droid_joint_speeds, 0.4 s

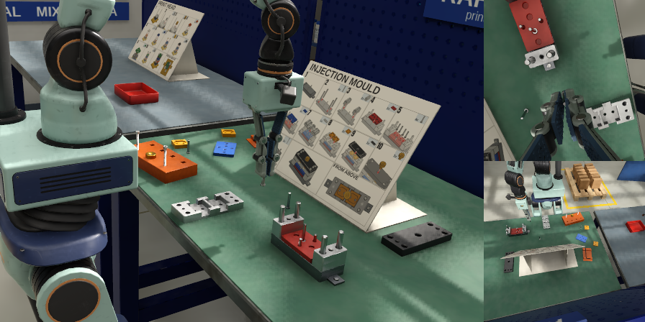R joints 11 13 -18 131 7 36 59, 339 -157 145, 1 0 -100, -100 4 -1, 5. Torso joints 431. Base. Camera -236 -913 548, 52 76 -39, 84 -54 8

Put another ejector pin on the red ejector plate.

[0.38, 0.36, -0.01, -0.44, 0.16, 0.10, -0.58, 1.00, 0.000, 0.000, 0.000, 0.000]
